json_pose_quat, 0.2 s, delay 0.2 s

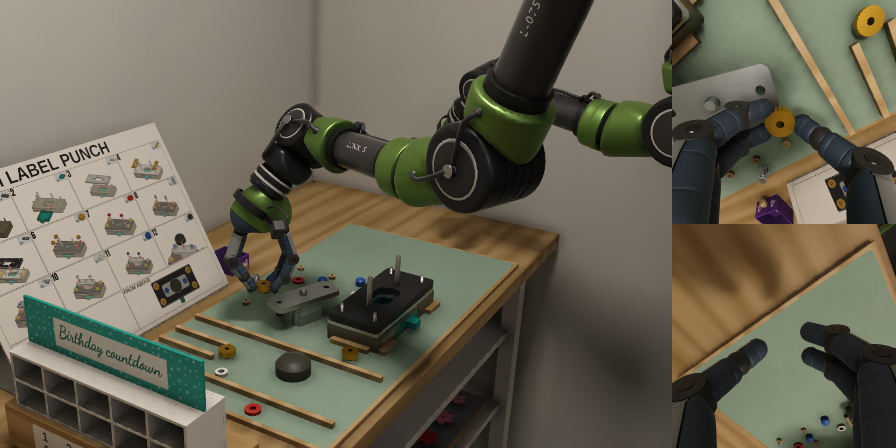R 443 -331 112, 0 0 -100, -86 50 0, 27, tips 0 -23 145, 12 22 146, -12 22 146. L 566 101 81, 1 0 -100, 65 76 1, 15, tips 0 15 145, 12 -17 147, -12 -17 146. Base. Camera -111 1019 630, 48 -80 -37, -85 -52 2
{"right": {"position": [0.443, -0.331, 0.112], "rotation": [0.000, -0.498, 0.867, 0.000], "gripper": 0.027, "thumb": [0.000, -0.023, 0.145], "index": [0.012, 0.022, 0.146], "middle": [-0.012, 0.022, 0.146]}, "left": {"position": [0.566, 0.101, 0.081], "rotation": [0.005, 0.345, 0.939, 0.002], "gripper": 0.015, "thumb": [0.000, 0.015, 0.145], "index": [0.012, -0.017, 0.147], "middle": [-0.012, -0.017, 0.146]}, "base": [0.000, 0.000, 0.000]}

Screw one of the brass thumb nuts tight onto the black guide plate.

{"right": {"gripper": 0.028}, "left": {"position": [0.444, 0.078, 0.112], "rotation": [0.000, 0.201, 0.980, 0.001], "gripper": 0.001, "thumb": [0.000, 0.004, 0.140], "index": [0.012, -0.006, 0.143], "middle": [-0.012, -0.007, 0.143]}}
